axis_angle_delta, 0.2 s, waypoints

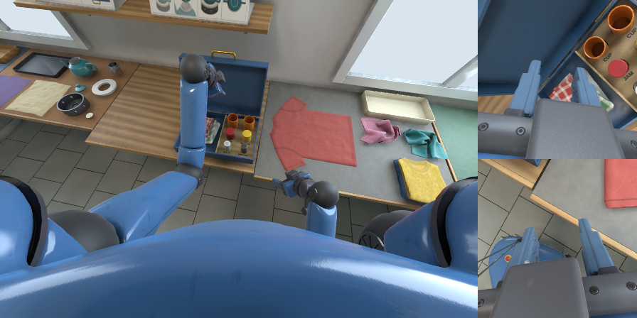R 337 -172 131, 51 28 -81, 47 -88 0, 50. L 648 78 308, 60 -19 -78, -79 -31 -53, 40. Base. Head 0 63. Camera 93 0 783, 45 0 -89, 0 -100 0

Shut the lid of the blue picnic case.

right position: 0.0 0.0 0.0
left position: 2.3 0.1 2.5; rotation: 0.62 -0.40 -0.68 8.2; gripper: 3.7
base: 0.0 0.0 0.0
